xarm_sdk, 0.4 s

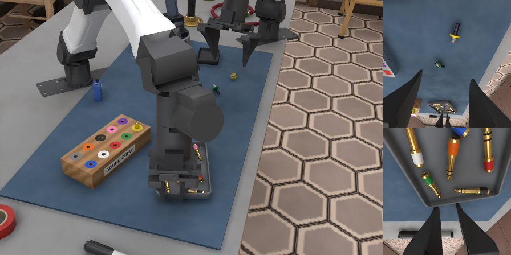R 541 -287 19, 30 -17 -94, 47 88 -1, 26. L 247 27 74, 24 -30 -92, 82 57 3, 75. Camera 1022 -548 583, -68 42 -60, 50 87 4
right.set_servo_cartesian([541.2, -287.0, 18.9, -179.4, 20.3, 152.4])
right.set_gripper_position(300)
left.set_servo_cartesian([247.4, 26.8, 74.0, 178.4, 22.5, 123.9])
left.set_gripper_position(850)

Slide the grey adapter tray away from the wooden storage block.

right.set_servo_cartesian([519.5, -265.2, 19.0, -179.5, 20.4, 152.4])
left.set_servo_cartesian([247.6, 26.8, 74.3, 178.4, 22.6, 124.0])
